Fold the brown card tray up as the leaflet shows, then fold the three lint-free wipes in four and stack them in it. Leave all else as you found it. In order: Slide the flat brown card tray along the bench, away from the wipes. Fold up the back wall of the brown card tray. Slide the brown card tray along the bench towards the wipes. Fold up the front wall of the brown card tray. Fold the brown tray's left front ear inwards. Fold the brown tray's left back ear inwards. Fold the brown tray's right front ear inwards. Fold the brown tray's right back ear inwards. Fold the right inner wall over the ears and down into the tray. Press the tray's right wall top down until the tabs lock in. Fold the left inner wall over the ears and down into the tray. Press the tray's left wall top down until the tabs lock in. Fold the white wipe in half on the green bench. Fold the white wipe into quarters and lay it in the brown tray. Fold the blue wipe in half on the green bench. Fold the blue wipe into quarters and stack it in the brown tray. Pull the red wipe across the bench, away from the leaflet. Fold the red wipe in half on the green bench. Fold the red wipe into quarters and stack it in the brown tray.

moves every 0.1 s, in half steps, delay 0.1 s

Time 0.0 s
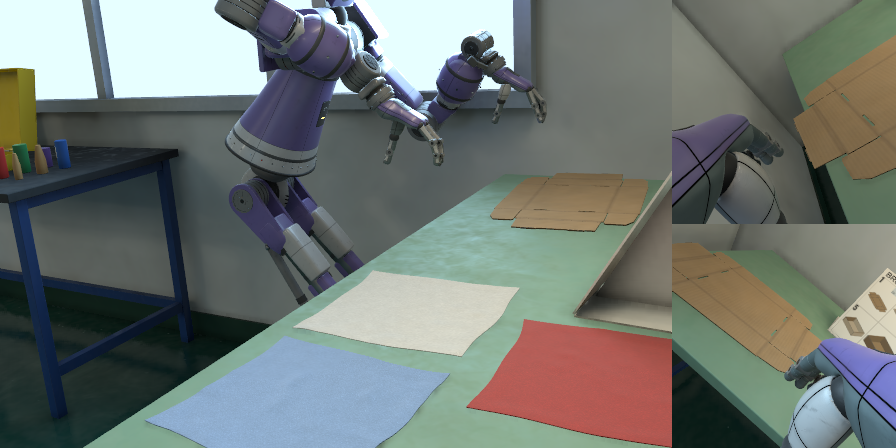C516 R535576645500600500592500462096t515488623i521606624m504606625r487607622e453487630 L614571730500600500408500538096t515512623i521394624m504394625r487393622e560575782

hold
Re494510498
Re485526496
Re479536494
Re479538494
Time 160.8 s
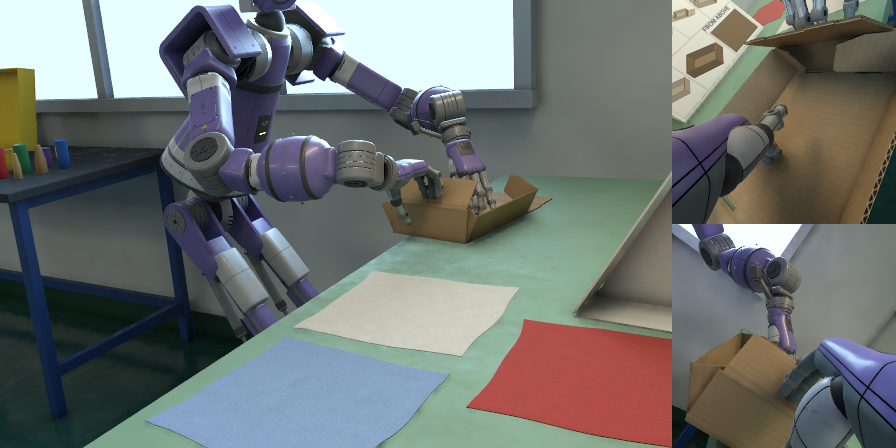C516 R531589594533587536560451563059t515510624i521583626m504583625r487584622e437560588 L561602638499600506472493596000t555396574i519395624m504394626r485370613e545560731

R501494496t500486500i501517499m500514500r500514500
R502488499i500518499 Lm500506502
R502486501i500514498 L498518508m501507504
R501488502i500508498 L498520508m501506504
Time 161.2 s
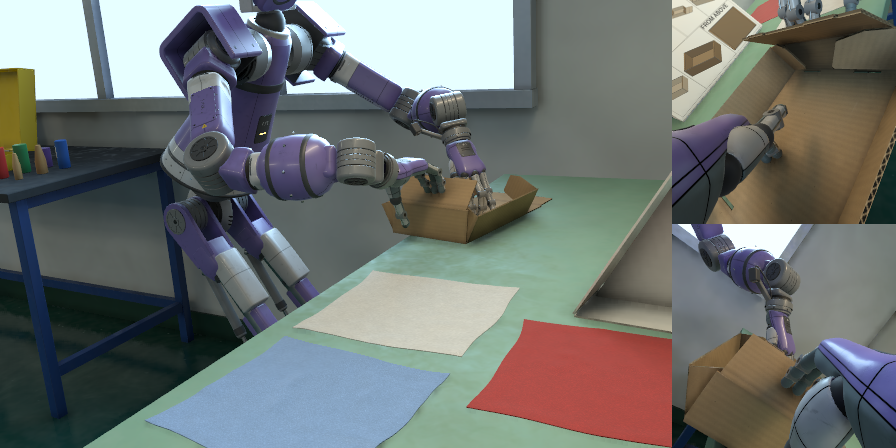C516 R531588594533587536560451563086t515497624i522598626m504597625r487597622e436560588 L561602638498600507472492596000t555396574i519395624m504392623r485370613e545560731

R504490501i500503499 Lm501506504
R506494502i500500499 Lm501506504
R505496504i499498500
R507498506i499497500 Lm501507503
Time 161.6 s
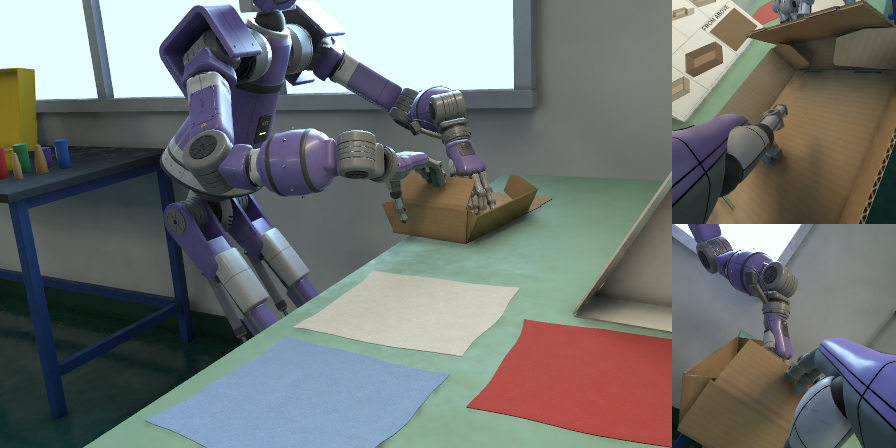C516 R531586594533588535560452564091t515495624i521605624m504598625r487599622e437559587 L561602638499600507472493596000t555396574i519395624m504393625r485370613e545560731

R509498507i500497501
R510500507i500497501 L498522508m501507501
R510502507i500497501
R512504510m499501500 Lm500507500
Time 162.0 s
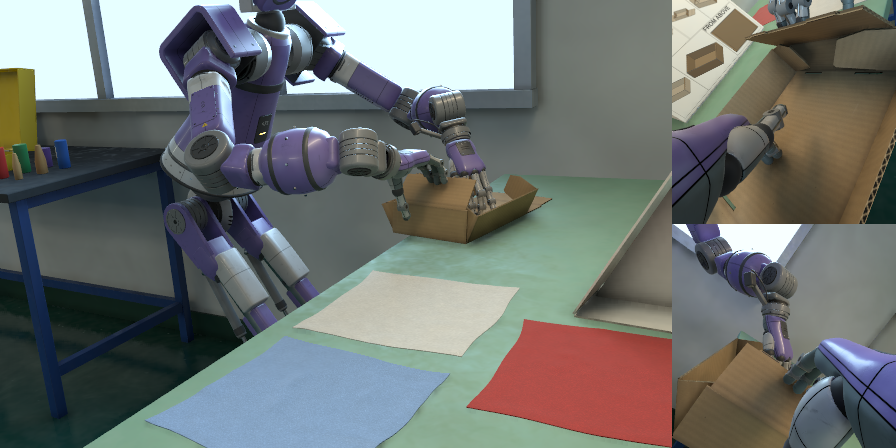C516 R532585595533588535560452564089t515495624i521600625m504597625r487599622e437559587 L561602638499600506472494596000t555396574i519395624m504393626r485370613e545560731

R511506512498502501500m499502500e502498499 Lm500508500
R511508512e502496499 Lm500509501
R510510509498500501500 Lm500510502
R512512510497500503500m500503500 Lm500508504
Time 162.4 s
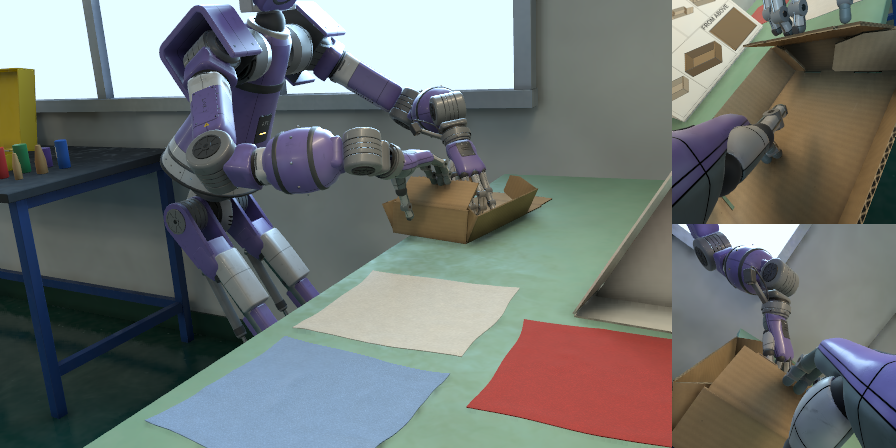C516 R534586597533588534561453564088t515495624i521599625m504597625r487599622e438559587 L561602638499600507472493596000t555396574i519395624m504393624r485370613e545560731

R510514509 L498520508m500506504
R508514508495500505500m500503500 L498522508
R507514506495500505500m500503500 Lm501506504
R505514504494500507500 L500522508
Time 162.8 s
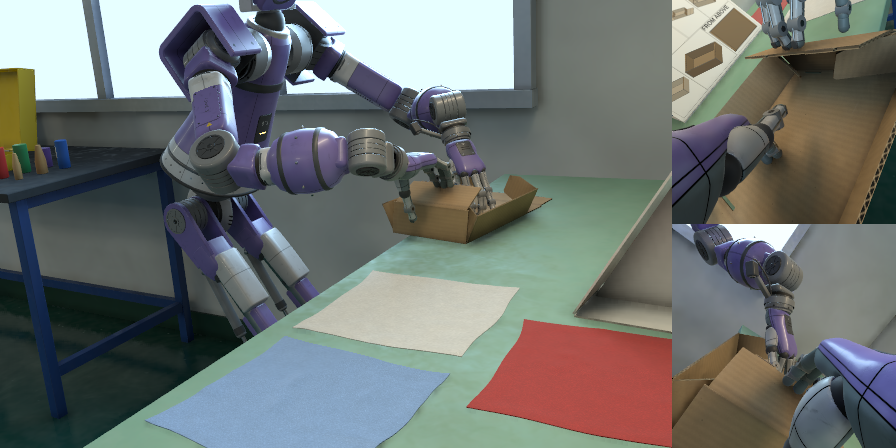C516 R536588599531589532562455564088t515495624i521599625m504598625r487599622e439559588 L561602638499600507472493596000t555396574i519395624m504393625r485370613e545560731

R504516501494498507500 Lm502506503
R502518501493498509500m500502501 Lm501506502
R500518500492500508500m500501501 Lm501507500
R499520498491500510500m500500501 L498522508m500505499
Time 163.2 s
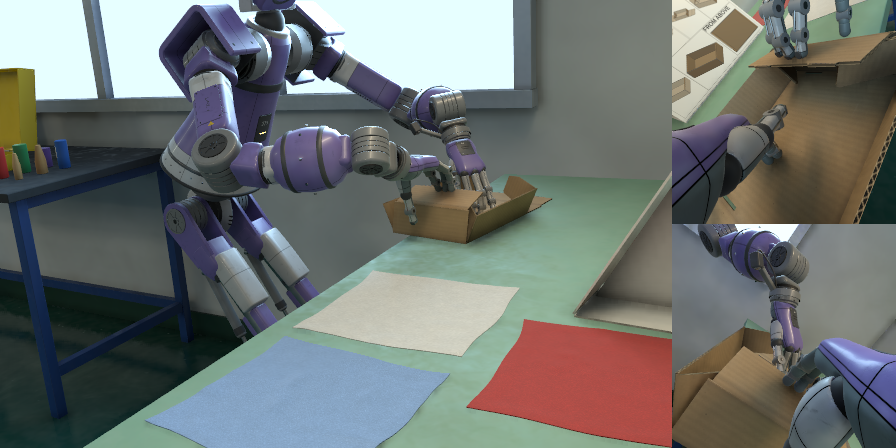C516 R536589599528591529563459566090t515495624i521599625m504601625r487599622e440559588 L561602638499600506472494596000t555396574i519395624m505393626r485370613e545560731

R499522498491500510500m500498501 Lm500504499
R499522498493500510500i500498500m500496502 Lm499506500
R497520497493500509500m500494502 Lm500508502
R499522498i500496501m500492502 L499520504m500508504
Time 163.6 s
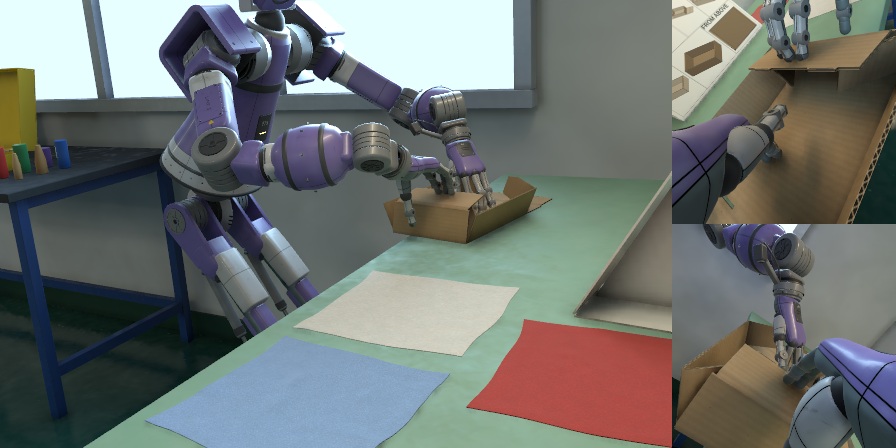C516 R536590599526593526564464568093t515495624i521601625m504605624r487599622e440558587 L561602638499600507472493596000t555396574i519395624m504391623r485370613e545560731

Rm500490502 Lm500506504
Ri500496501m499488502 Lm500506504
Ri500496501m499487502 Lm501506504
Ri500495501m499485502 L500518506
